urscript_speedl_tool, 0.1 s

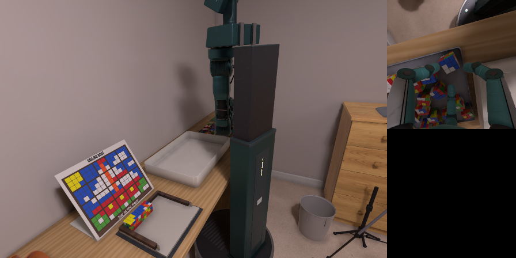R 284 575 1299, 0 100 -1, -96 -1 -29, 55, tips 0 -36 152, 31 18 152, -31 18 152. Base. Camera 1443, -3 38 93, 100 7 0

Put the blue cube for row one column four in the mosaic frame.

speedl(in_tool([0.005, -0.020, 0.042, -0.03, -0.01, 0.02]), a=5)
rq_move(159)
set_thumb([0.000, 0.000, 0.000])
set_index([0.000, 0.000, 0.000])
set_middle([0.000, 0.000, 0.000])
set_base([0.000, 0.000, 0.00])
